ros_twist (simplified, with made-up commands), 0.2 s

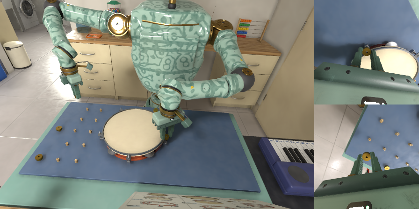R 319 -422 110, 0 -1 -100, 70 71 0, 22. L 507 13 80, 1 0 -100, 51 -86 0, 24. Base. Camera 974 -23 603, -78 -1 -62, -6 100 5

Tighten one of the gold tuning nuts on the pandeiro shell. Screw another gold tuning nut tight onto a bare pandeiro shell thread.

right_twist: {linear: {x: 0.021, y: 0.193, z: 0.002}, angular: {x: 0.01, y: 0.05, z: 1.87}}
right_gripper: {position: 0.013}
left_twist: {linear: {x: 0.000, y: 0.000, z: 0.000}, angular: {x: 0.00, y: 0.00, z: 0.00}}
left_gripper: {position: 0.000}
cmd_vel: {linear: {x: 0.000, y: 0.000}, angular: {z: 0.00}}
